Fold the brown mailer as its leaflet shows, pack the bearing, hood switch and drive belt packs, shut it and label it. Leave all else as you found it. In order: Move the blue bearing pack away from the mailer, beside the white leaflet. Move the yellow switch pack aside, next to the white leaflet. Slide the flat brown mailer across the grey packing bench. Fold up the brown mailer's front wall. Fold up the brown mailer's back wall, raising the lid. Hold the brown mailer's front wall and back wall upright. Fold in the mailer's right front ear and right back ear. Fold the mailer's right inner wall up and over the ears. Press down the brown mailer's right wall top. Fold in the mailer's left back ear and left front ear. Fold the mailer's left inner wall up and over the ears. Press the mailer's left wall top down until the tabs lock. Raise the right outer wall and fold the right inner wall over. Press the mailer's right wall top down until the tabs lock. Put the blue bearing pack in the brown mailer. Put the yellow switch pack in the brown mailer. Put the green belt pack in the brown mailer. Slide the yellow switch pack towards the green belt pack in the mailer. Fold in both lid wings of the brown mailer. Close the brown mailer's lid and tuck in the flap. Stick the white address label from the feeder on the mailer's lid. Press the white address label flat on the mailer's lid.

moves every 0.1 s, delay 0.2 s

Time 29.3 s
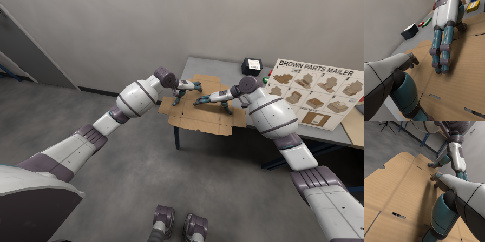C557 R547650367497600502405496532119t518455629i537675621m508670639e615617260 L509648390507600505416508446119t522544630i530341631m506341633e399619302

R500514498498501498500m496504498 L486479487505494494500t500489508i500511509m500511509
R500516498497501497500m494503498 L477483479505491494500t500490507i500511509m500511509
R500516498497501496500m495501500 L471488475506489493500t500493505i500511508m500511508
R500518499497501495500m495497504 L468491472507488493500t500495503i500511507m500511507
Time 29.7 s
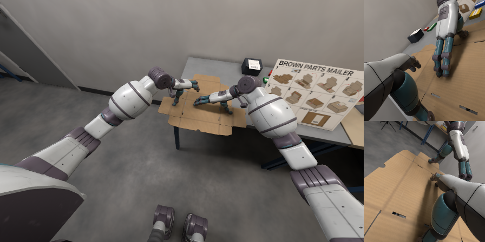C557 R548650367499600502405499532119t519455629i537675621m507676634e615616261 L505640386512599511420516442119t521531641i530354643m506354644e393618299

R500519499496502495500m496498504 L467492471507487493500t500497502i500511507m500511506
R500518499496502495500 L466493470507487493500t500498501i500511505m500511504
L466494471507486493500t500496503i500511504m500511502
L468497471508486493500t500493504i500510502m500511501e474502441
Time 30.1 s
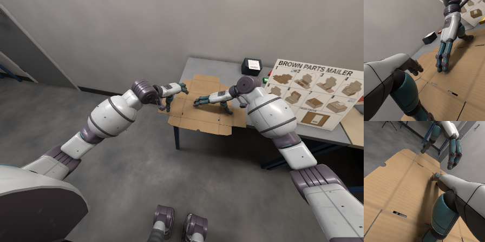C557 R548651367501600502405500532119t518455629i537675621m505680632e615616262 L492635374520595524435531431119t522524646i530368652m506368653e378621279

L472502471509486494500t500490505i500508501m500511500e474498441
L477510471511486494500t500489505i500508500m500511500e486503436
L483517472513485493500t500489503i500509500m500511500e503514426
L489522472514485494500t500489502i500510500m500511500e522524417
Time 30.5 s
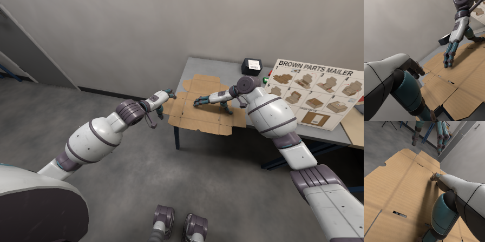C557 R548651367501600502405500532119t519455629i537675621m505681631e615616261 L479633361523588540454547424114t521516651i530381655m506382655e366622253

L494524472514486495500t500490501i500510500m500511500e540529413
L502522475511488496500t500491500i500510500m500510500e554530419
L509518479508490497500t500493499i500510500m500510500e562526431
R499518500 L516513484505492499500t500492499i500510499m500511499e559520448
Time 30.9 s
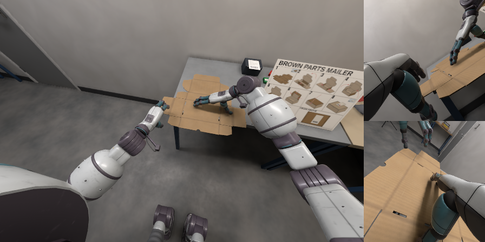C557 R548651367501600502405500532119t519455629i537675621m505681631e615616261 L474641349521576561475565428086t521502654i530393655m506396655e373630220

L521510486503494500500t500491500i500510500m500505500e551515462
L524508487501496500500t500490500i500505500m500505500e544511472
L525507488500497500500t500489500i500505500m500503500
L524506489t500489500m500503500
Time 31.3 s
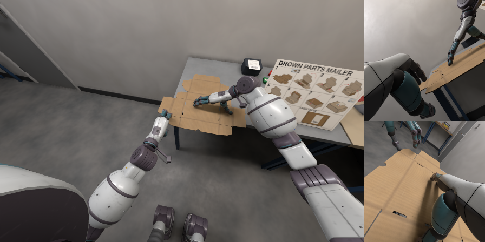C557 R548651367501600502405500532119t519455629i537675621m505681631e615616262 L481645342516571569484571431065t521491654i530406655m506407654e397639197

L523507488500499500500t500489500e521503488
L522506489t500499500i500502500m500501500e509501495
L522506490t500495499i500505499m500503499e503501500
L522505490t500498500i500501500m499500500e500501503
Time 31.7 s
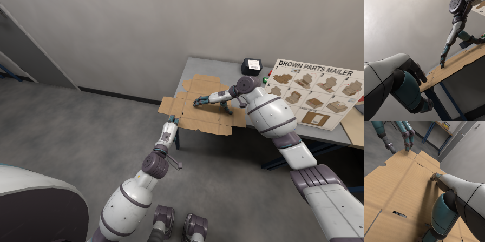C557 R548651367501600502405500532119t519455629i537675621m505681631e615616262 L490646336514571569485571431049t522479654i530409655m506410654e411641188

L519505490t500498500m500499500e499502504
L511503495t500494499i500502500m500501500e498501503
Lt500498500i500499500m500499500e498500502
hold
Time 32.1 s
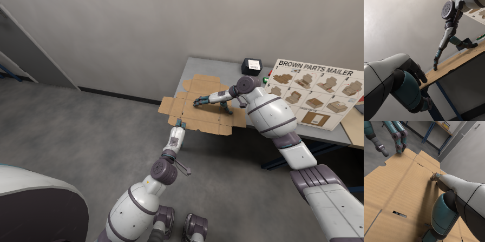C557 R548651367501600502405500532119t519455629i537675621m505682631e615616261 L500648331514570570485571431045t522476653i530411654m506410654e413642188

Lm500499500
hold
hold
L501503503
L501503504
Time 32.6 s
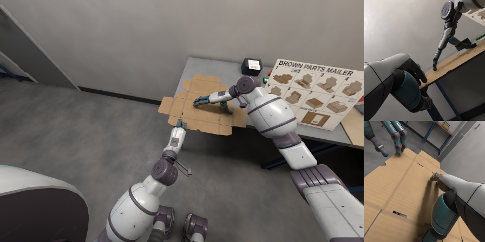C557 R548651367501600502405500532119t519455629i537675621m505682631e615616261 L500648331514570569485571431044t521474653i530411654m506410654e412642189

hold
hold
hold
L502500515
L504497527
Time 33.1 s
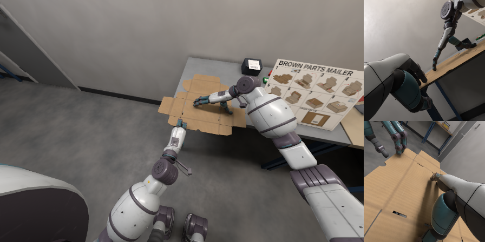C557 R548651367501600502405500532119t519455629i537675621m505682631e615616261 L501648331514571569485571431044t521474653i530411654m506410654e413642189

L504493530499502498500e491510539
L503488525497504496500
L500482518495507493500
L498477513494510490500
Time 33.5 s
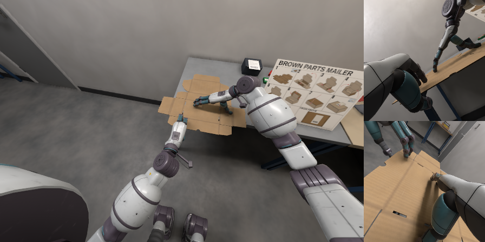C557 R548651367501600502405500532119t519455629i537675621m505682631e615616261 L502646339516571569485571431044t521474653i530411654m506410654e412645200

L498477515491513487500t500497500
L499479519487515485500
L498484523484515484500t500494499
L497488526482513484500t500492499
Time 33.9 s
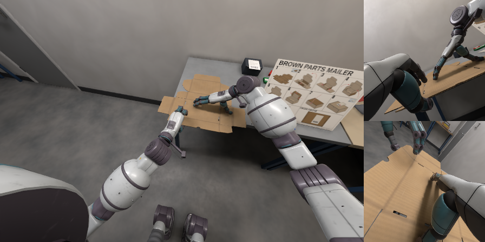C557 R548651367501600502405501532119t519455629i537675621m503683630e615616262 L502638345534573559485566427048t521478654i530411654m506410654e395643219

L498492528481512484500t500491499e454460567
L498496530481510485500t500490499
L498501534481508488500t500489498
L498504535482506491500t500489498
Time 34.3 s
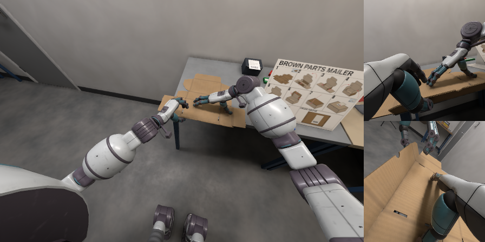C557 R548651368502600502406501533119t519455629i537675621m501683629e615616262 L503633352561573531483550415048t521479654i530411654m506410654e374629247

L498503525488503494500t498489498
hold
Lt498491499
Lt498492499
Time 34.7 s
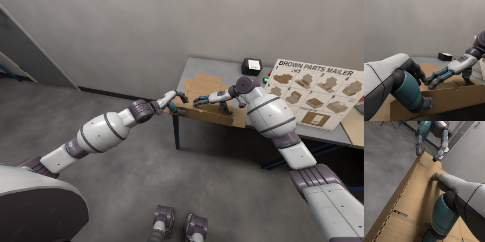C557 R548651367502600502406501533119t519455629i537675621m501684629e615616261 L503633362572569508481531407044t523475653i530411654m506410654e365616267

L500503505
L501504511
L501506514499501500500t498494499
L492509503493503496500
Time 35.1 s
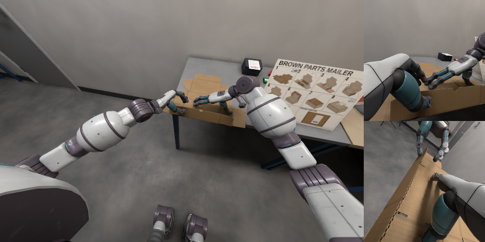C557 R548651368502600502406501533119t519455629i537675621m500684629e615616262 L503633363573568507481531407042t522472653i530411654m506410654e365616268

L481510489488505492500t498495499
L470511488491505492500t497497500
L467509497497503494500t498499500
L472505511501501497500t498500500
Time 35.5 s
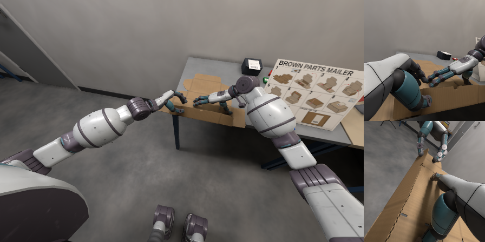C557 R547651368502600502406501533119t519455629i537675621m501684629e615616262 L501634363575566501479525406039t522469653i530411654m506410654e359607271

L481501521502500499500t499501500
L500496523
L518492520t500501500
L531491510e522524511
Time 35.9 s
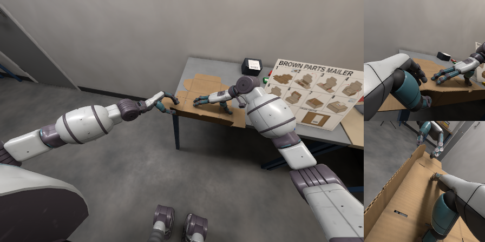C557 R548651368502600502406501533119t519455629i537675621m500684629e615616262 L488636364580560496477524406041t520471653i530411654m506410654e349592274

L531493503t502499500e522527505
L509494504497500501500t503499500e506504506
L484494510493500501500t503499500e488473511
L469493515491500502500t502500500
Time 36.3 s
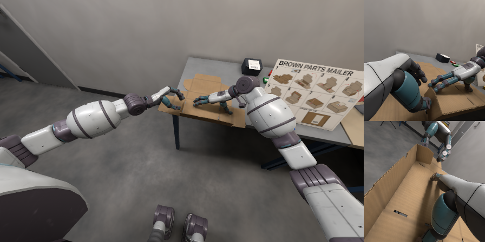C557 R548651368502600502406501533119t519455629i537675621m501684629e615616261 L498632369580560496477524406043t519473653i530411654m506410654e356599279

L468494514491500502500
L480497509t500501500
L494500504498500501500
hold
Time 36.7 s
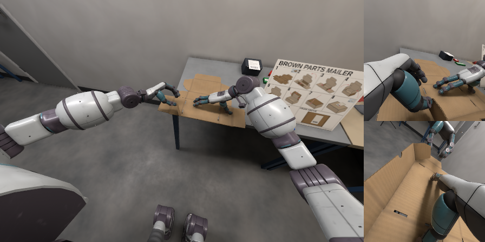C557 R548651368502600502406501533119t519455629i537675621m501684629e615616261 L488629373578561489476512404042t521473653i530411654m506410654e350585284

hold
hold
hold
hold
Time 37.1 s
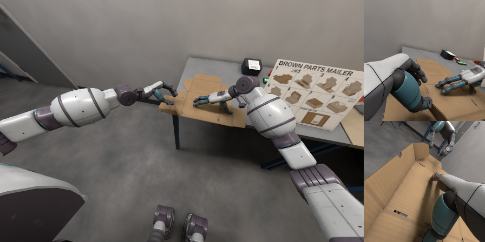C557 R548651368502600502406501533119t519455629i537675621m501684629e615616262 L487629373578561488476511403043t521474653i530411654m506410654e349583285

L501502502
hold
L501502502
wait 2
R501512498 L484490508498500500500t500504500i500496500m500496500
R501506497 L469478514495500499500t500507500i500492500m500493500
R501497496496501497500 L469472515487500498500t500510500i500490500m500490500
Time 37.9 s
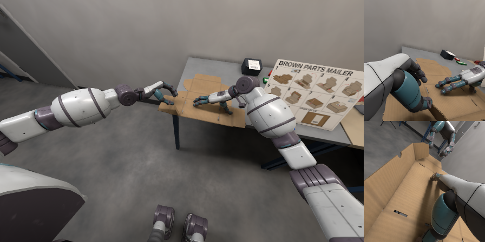C557 R548651368502600502406501533119t519455629i537675621m500684629e615616262 L487629373578561487476510403043t521474653i530411654m506410654e349583285

R500490493497503497500m506498504 L481474511478500496500t500511500i500489500m500490500
R502489484499510499500m506498504 L491473508471501495500t500512500i500489500m500489500
R504494475500516502500m506500501 L496474506467501494500t500511500i500489500m500489500
R503501478500513502500m503504497 L500479503471501495500t500511500i500489500m500489500
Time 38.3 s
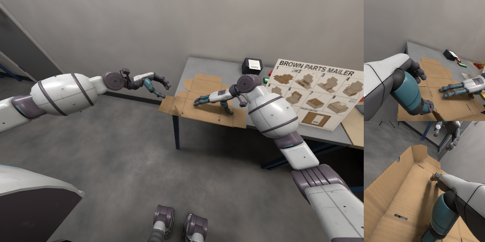C557 R548649365503600500406503535119t521455630i537675621m502680634e616615260 L476618377580555477477493403064t521484653i530400655m506400654e345571285

R501502490m500505495 L501489501485501498500t500511500i500490500m500489500
R499502499500501500500m499505495 Lt500511500i500490500m500489500
Rm499504496 Lt500511500i500490500m500489500
Lt501510499i500490499m500490500
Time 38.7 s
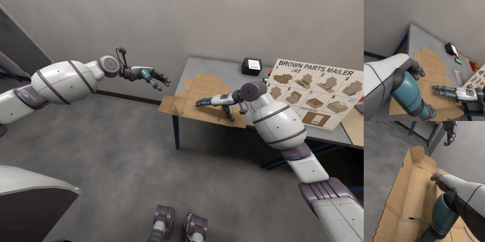C557 R548647358501600500414501550119t521455630i537675621m507685630e620618251 L475609378582538458474459412096t521500653i530384655m506384654e348572290

Rm500502498 Lt501510498i500490498m500490499
Rm500502498 Lt500512496i500490496m500489497
R500500500 L500500500t500511494i500490494m500489495
Lt500510494i500490494m500489494
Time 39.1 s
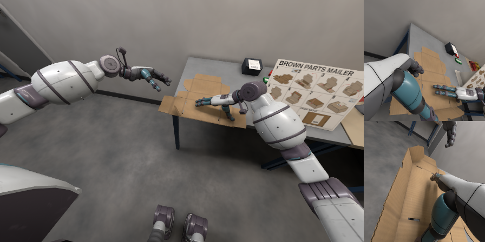C557 R548647358501600500414501550119t521455630i537675621m507688627e620618250 L475609378582538458474460412119t522513652i530370653m505370654e348572290

Lt500507495
hold
R501503498500501500500 L500497500494500499500t500501500i500499500m500501500
R501507494500504500500 L500490501483501496500t500500499i500502501
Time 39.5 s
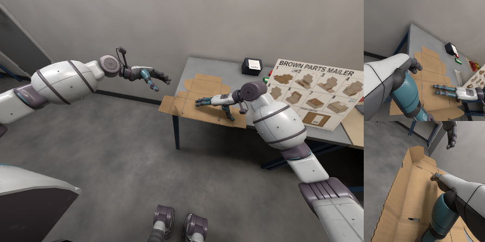C557 R549647358501600500414501550119t521455630i537675621m507690625e620618250 L475609378582538458474460412119t522525645i530359647m505358648e348572290

R501511493500504501500 L500488502481501496500t500501499i500501501
R501515496 L500494501489501498500t500499500i500502501
R501514499 Lt500496502i500503501m500501500
Lt500499501i500500499m500499500
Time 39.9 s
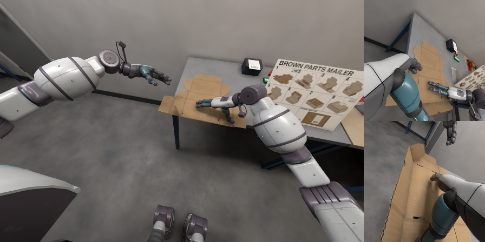C557 R549651356500600500416500554119t521455630i537675621m507690625e620619247 L475604378583525451471444422119t522525645i530360648m505359648e350573293

R500508500501500501500m499499502 Lm501500500
Rm499498503
Rm499498502 Li500499500
Rm499502497
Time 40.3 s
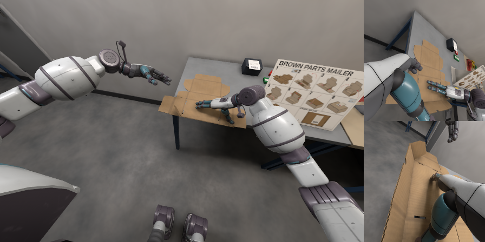C557 R549652356502600499416502554119t521455629i537675621m506691624e620620248 L475604378583525450471443423119t522524646i530361647m506359648e351573293

hold
Rm499501498 L499500500
hold
L500500500
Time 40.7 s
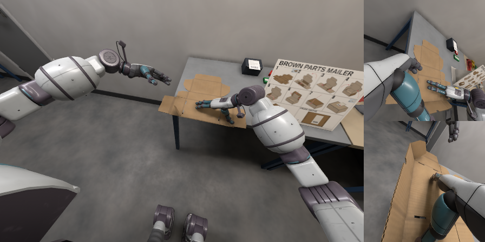C557 R549652356503600499416503554119t521455629i537675621m506693622e620619248 L475604378583525450471443423119t522524646i530360647m506359648e351573293

hold
Rm501497504
Lt496501500i501504503m500502503
Rm502498504 Lt496497501i504488494m500492498
Lt497497502i505488495m500491498
Rm502495506 Lt499498501i504488494m500490497
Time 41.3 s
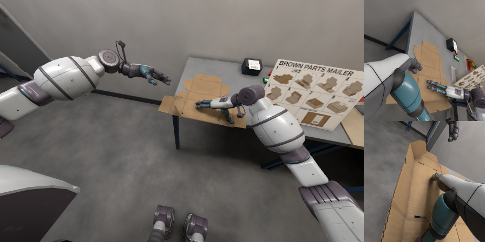C557 R549652356503600499416503554119t521455629i537675621m506692622e620619248 L475604378583525450471443423119t521525646i530360648m506360649e350573293

Rm501498503 Lt499500500i502490493m500494499
Lt499502499i501493495m500495499
Lt500502500i501492494m500496499
Lt500502500i501491493m500496500
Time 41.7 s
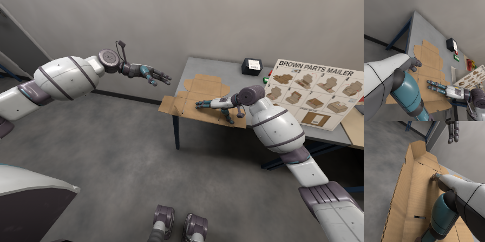C557 R549652356503600499416502554119t521455629i537675621m507692624e620620248 L475604378583525450471443423119t518523647i535346641m506349646e350573293

Lt500503500i501492494m500496500
Lt499504499i501493494m500496500
Lt499505498i500496496m500496499
Li500496496m500495499
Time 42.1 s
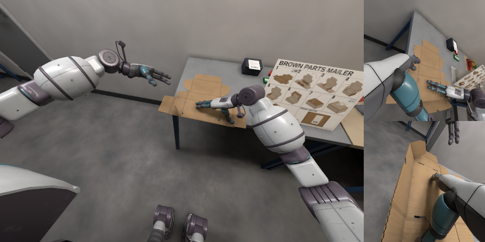C557 R549652356503600499416503554119t521455629i537675621m507692624e620620248 L475604378583525450471443423119t517525647i536334632m506343646e350573293

Lm500495499
L501501501m500495498
R501507499504500502500 L503507503499500500500i501496496m500495498
R501507499508500501500 L505515505498500501500i501496496m500495498
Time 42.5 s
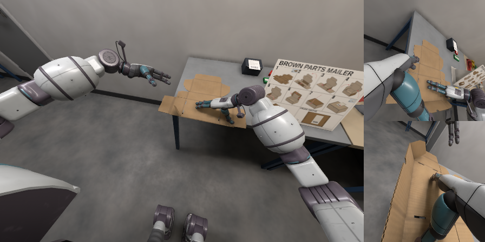C557 R549652356503600499416503554119t521455629i537675621m507692624e620620248 L475604378583525450471443423119t516527646i537330628m506337645e350573293

R500507499512499500500m499502497 L507520505497500501500i501496495m500496498
R501507499515499500500m497502497 L507519506497499501500i500496495m500496498
R501507499516499500500m496502497 L507519506497499501500i500496495
R501507500517499500500m497501498 L508519506498499501500i500499498
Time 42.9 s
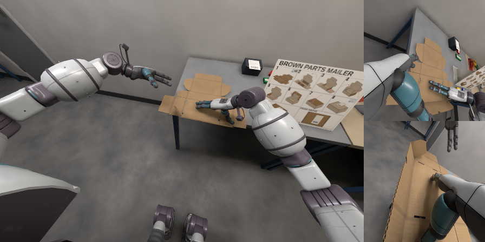C557 R549651356506600508416500554119t522455629i537675621m507692623e621620245 L477609379583524450471441424119t516528646i537325623m506331642e353576295

R501508500517499500500i500498502m499499500 L508520506498500502500
R501508500516499500500i501498503m501497504 L507519507497500502500e509506508
R501509501513498501500 L507519507497499501500e508505507
R502510502511498502500 L507519506497499501500
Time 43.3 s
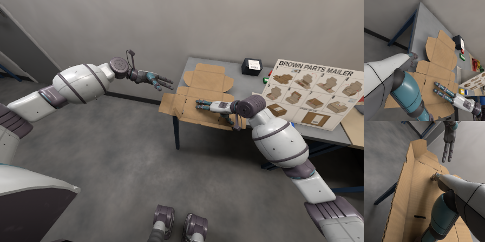C557 R549650357511595529416494554119t521455629i537675621m504694620e622623236 L479617381583523449473438426119t516529645i537323620m506328641e357580298

L505514504
hold
R502511503503497504500
L501501502
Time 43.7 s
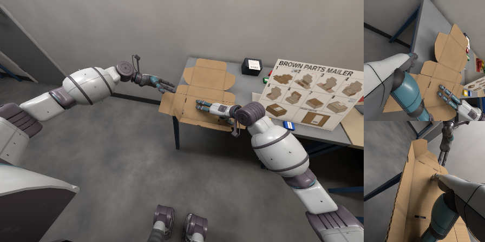C557 R549649357514591540416490553119t521455629i538675622m505692623e622625231 L482624383583522449474435429119t516529645i537323620m506328641e360583300

hold
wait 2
L501502503
hold
hold
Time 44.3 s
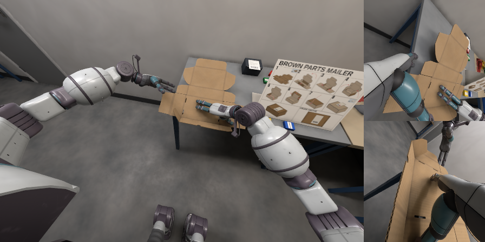C557 R549649357514590540416490553119t521455629i538675622m505692623e622625230 L482624383583523449474435429119t516529645i537323620m506328641e360583300

hold
L516500499497500501500
L531500497494500502500
L537500495494500502500
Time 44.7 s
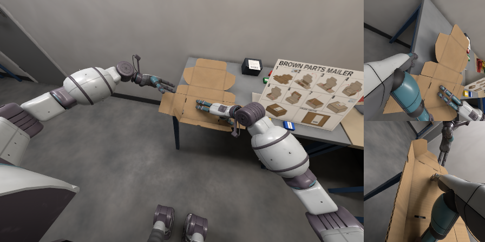C557 R550649357514590540416490553119t521455629i538675622m505692623e622625230 L482624384583523449474435429119t516529645i537323620m506328641e361583300

L534499494
L531498491
L528498489502500500500
L528499490503501499500e507502505
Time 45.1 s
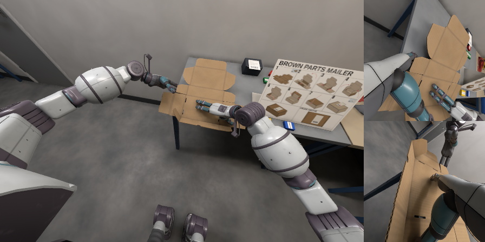C557 R549649357514590541416490553119t521455629i538675622m505692623e622625230 L497623381583521448476430433119t516529645i537323619m506328641e366585305

R502512503501497504500 L526501492503501498500i501502503
R501513504496498504500 L515504496503502496500i501503504
R501514504491498505500 L503507500503503494500
R501514504488498506500i500503497m502498503 L498508502503504493500
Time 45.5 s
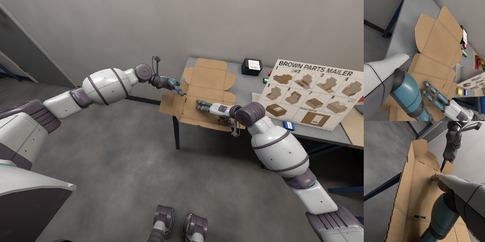C557 R549650357514591539416490553119t521455629i538675622m505692623e622625230 L507623376583521448474433430119t516529645i538323620m506328641e369587308

R501515504485499506500i500505495m504497504 L498508502503504493500
R501516504484499505500i500505494m505497503 L498507502503504493500i503503504
R501516502483499504500i500502497m505499501 L497506502504505493500i504504504
R500517501483499503500m505497504 L497506502504505493500i507504504
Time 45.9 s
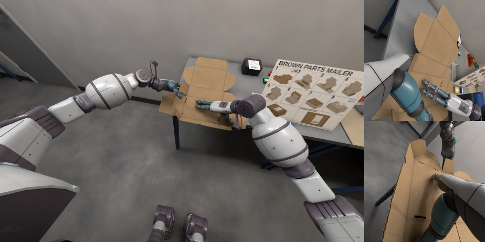C557 R549651357509597521416495555119t521455629i538679617m506694620e622622238 L506626377582516446465439429119t516529645i536322619m506328641e371592305

R500516501485499502500i500498502m504494507 L498505501504504493500i509502501
R500516500488499500500 L500502501503503495500i509503502
R500516499492499499500 L501499501i509503503
R500515499494499498500i500497504m496495507 Li509505505m499500500
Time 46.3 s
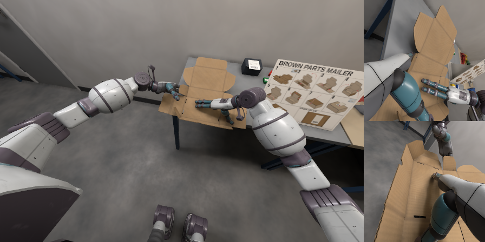C557 R549652357503600503416501555119t522455629i538680616m509699613e621620245 L504628376581511443457444429119t516530645i537322618m507328641e373598302

Ri500496505m493496507 Li508504505m498501500
Rm493496506 Lm497501500
Ri501495506m494495508 Li506504505
R500515499i502494507 L501499501504503498500i504505506m498499500
